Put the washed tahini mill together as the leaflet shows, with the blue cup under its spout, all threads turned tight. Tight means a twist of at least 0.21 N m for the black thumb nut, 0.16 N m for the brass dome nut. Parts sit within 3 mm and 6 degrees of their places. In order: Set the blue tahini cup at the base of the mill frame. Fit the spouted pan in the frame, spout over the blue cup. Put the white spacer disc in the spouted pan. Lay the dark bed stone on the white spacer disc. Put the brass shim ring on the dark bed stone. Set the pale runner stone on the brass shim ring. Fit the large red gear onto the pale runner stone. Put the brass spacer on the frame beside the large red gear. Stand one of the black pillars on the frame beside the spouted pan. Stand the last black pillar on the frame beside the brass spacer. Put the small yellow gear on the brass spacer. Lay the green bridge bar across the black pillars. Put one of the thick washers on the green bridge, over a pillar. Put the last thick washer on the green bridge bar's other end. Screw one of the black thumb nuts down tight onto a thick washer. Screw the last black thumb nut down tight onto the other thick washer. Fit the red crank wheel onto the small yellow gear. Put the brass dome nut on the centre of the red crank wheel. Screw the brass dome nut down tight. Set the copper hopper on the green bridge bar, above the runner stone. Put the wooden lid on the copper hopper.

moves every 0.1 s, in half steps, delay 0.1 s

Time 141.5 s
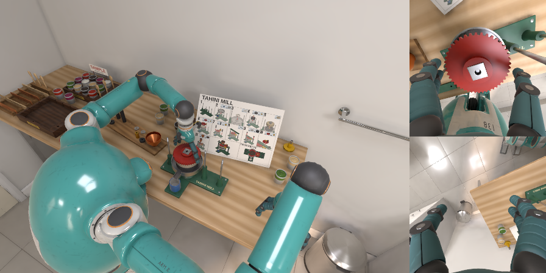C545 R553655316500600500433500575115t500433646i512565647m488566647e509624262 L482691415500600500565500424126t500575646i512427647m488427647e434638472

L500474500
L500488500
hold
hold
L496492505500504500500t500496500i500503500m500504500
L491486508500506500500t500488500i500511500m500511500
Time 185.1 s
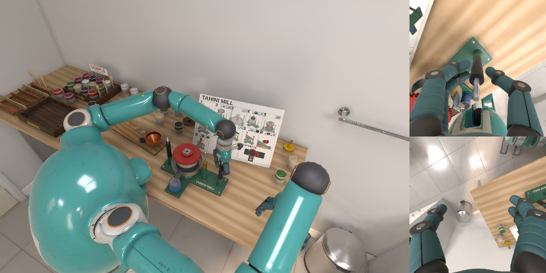C545 R553654316500600500433500575115t500433646i512565647m488566647e509624262 L520697395502600501530501405027t500523645i512479647m488479646e459636438

L500480500
L500464500
L500448500
L500438500
L500434500
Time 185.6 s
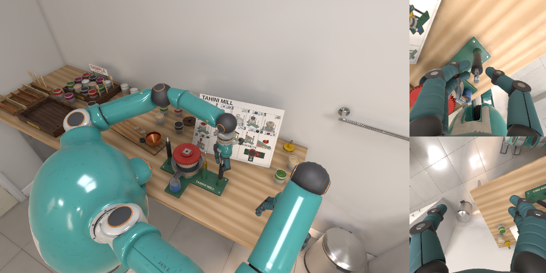C545 R553654316500600500433500575115t500433646i512565647m488566647e509624262 L520687395502600501531501405027t500523645i512479647m488479646e458632437

L499442498
L499458498
L500476500
hold
hold
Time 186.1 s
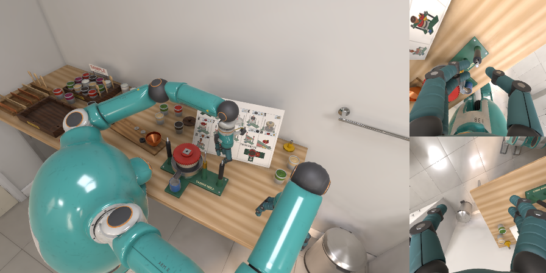C545 R553654316500600500433500575115t500433646i512565647m488566647e509624262 L520676395502600501531501405027t500523645i512479647m488479646e457626435

hold
B500499502
B500497506
B501493512
B501489518
B502485524
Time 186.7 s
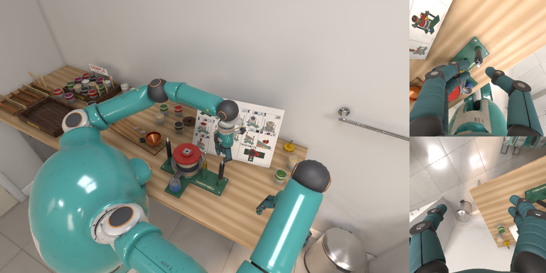C545 R555654318500600500432500573115t500433646i512565647m488566647e511624263 L520676396502600501532501405027t500523645i512479647m488479646e457626435

B502482530
B502479536
B503476542
B504473546
B504470550
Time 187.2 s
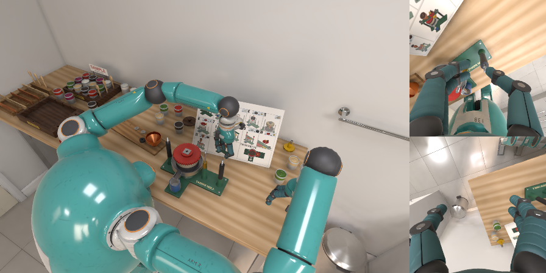C545 R565654328500600500424500564115t500433646i512565647m488566647e529624269 L521676402502600502544501410027t500523645i512479647m488479646e453626432

B504468554
B505467557
B505465560
B505464563
B506463564
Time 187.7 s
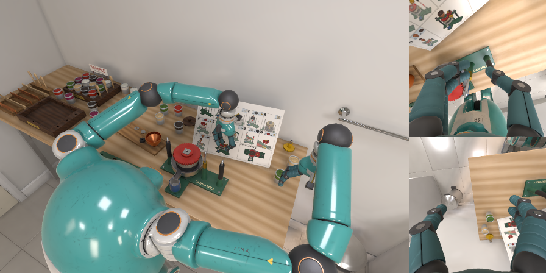C545 R580654348500600500412500547115t500433646i512565647m488566647e556624283 L521676412501600502561501421027t500523645i512479647m488479646e449626427

B506462565
B506461566
B505462565
B505463564
B505463563
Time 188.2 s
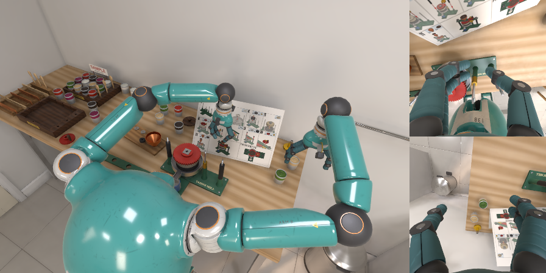C545 R591655376500600500403500524115t500433646i512565647m488566647e584624307 L519676423501600502579501439027t500523645i512479647m488479646e444626420

B506464561
B505466558
B505468555
B504470551
B503473546
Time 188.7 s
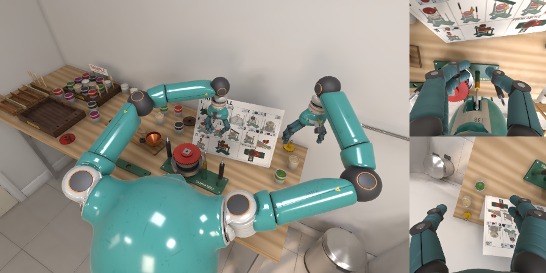C545 R595655404500600500400500501115t500433646i512565647m488566647e604624335 L514676433500600502591501458027t500523645i512479647m488479646e442626413

B503476542
B503479537
B502482531
B502485525
B501488520
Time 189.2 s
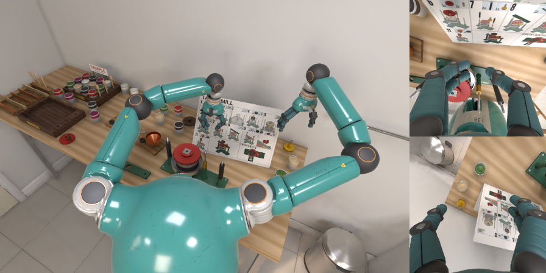C545 R594655422500600500401500486115t500433646i512565647m488566647e614624355 L510676439500600502596501472027t500523645i512479647m488479646e441626408

B501492514
B500496507
hold
hold
hold
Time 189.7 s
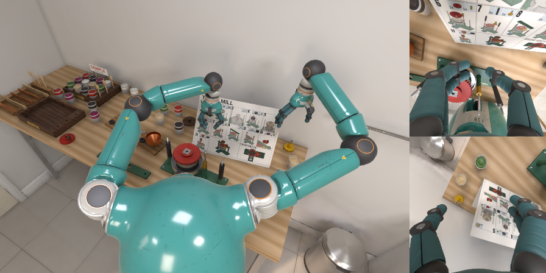C545 R593655427500600500402500482115t500433646i512565647m488566647e616624361 L508676440500600502597501477027t500523645i512479647m488479646e441626407

hold
hold
R508504509t500510500i500493500m500492500 L497494499
R514508517t500513500i500489500m500489500 L489490498
R524512527t500512500i500489500m500489500 L468486495
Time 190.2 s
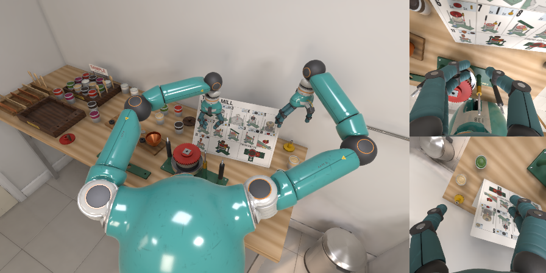C545 R594655428500600500402500482112t500435646i512564647m488564647e616624362 L508676440500600502597501477027t500523645i512479647m488479646e441625407

R530516537i500490500m500489500 L442484493500498500500
R539520546t500504500i500489500m500489500 L414484488500496500500
R543524553t500503500i500489500m500489500 L392490484
R548528557499502498500t500505500i500489500m500489500 L381492482497496499500
R549534558t500507500i500489500m500489500 L379492483497496499500
